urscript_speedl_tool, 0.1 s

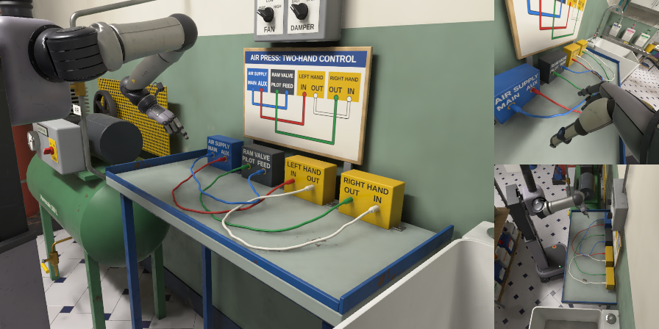R -219 246 1207, 38 86 34, 66 1 -75, 60, tips 13 -10 103, 13 89 104, 6 37 62, -8 34 56. Base. Camera 386, 0 27 96, 100 -1 0

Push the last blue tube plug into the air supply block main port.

speedl(in_tool([0.000, 0.000, 0.000, 0.00, 0.00, 0.00]), a=5)
rq_move(62)
set_thumb([0.000, 0.000, 0.000])
set_index([0.000, 0.000, 0.000])
set_middle([0.000, 0.000, 0.000])
set_ring([0.000, 0.000, 0.000])
set_base([0.000, 0.000, 0.00])
